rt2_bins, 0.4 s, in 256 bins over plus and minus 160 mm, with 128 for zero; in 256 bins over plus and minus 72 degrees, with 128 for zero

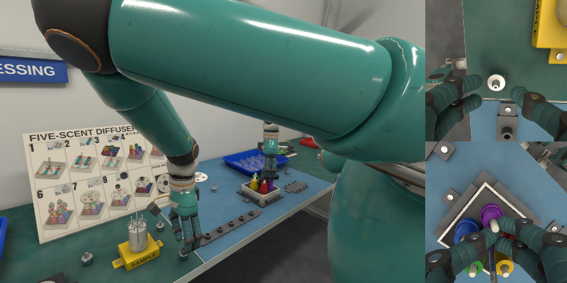R 428 -121 89, -10 2 -99, -68 72 9, 0, tips 0 -7 145, 12 9 147, -12 5 145. L 364 296 51, -5 0 -100, 100 -5 -5, 29, tips 0 24 145, 12 -22 147, -12 -22 147. Base. Camera 2 522 436, 74 -61 -28, -63 -78 5

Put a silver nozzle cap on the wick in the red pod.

0 128 128 128 128 128 128 255 128 128 128 128 128 128 128 128 128 128 128 109 127 129 128 207 128 126 128 128 130 128 128 130 128 128 128 128
